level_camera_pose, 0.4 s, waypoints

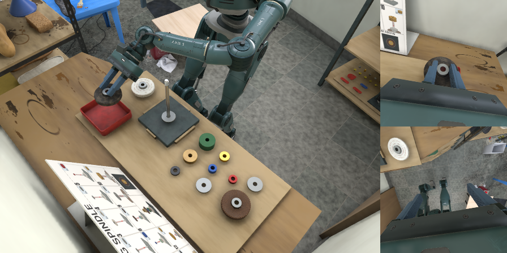R -197 596 977, 0 100 0, -75 0 66, 110. L -250 696 616, -61 50 -61, -71 0 71, 29. Base. Camera 857, 2 83 56, 100 -3 0
R451649494500600500425500566110 L438674404439550439429500571029 B500500500

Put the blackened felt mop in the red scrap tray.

L431689405439550439429500571021
